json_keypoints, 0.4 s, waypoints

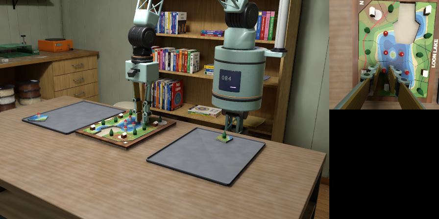R 762 -136 849, 0 0 -100, -12 -99 0, 27. Camera 1838 663 1298, -81 -51 -29, -54 84 2
{"arm": {"points": [761.1, -136.5, 968.7, 764.3, -113.3, 848.8, 758.9, -159.5, 848.7]}}

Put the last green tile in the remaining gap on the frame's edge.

{"arm": {"points": [759.6, -126.4, 999.1, 762.8, -100.3, 879.2, 756.3, -151.5, 879.0]}}
